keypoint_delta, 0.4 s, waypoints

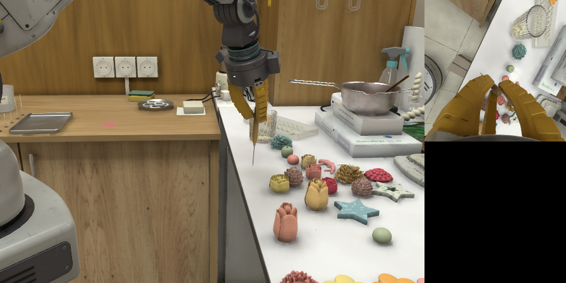R 101 239 859, 24 93 27, 62 -36 70, 13. Camera 360, 0 33 94, 100 -1 0

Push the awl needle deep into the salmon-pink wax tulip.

R520502524457507449454526446
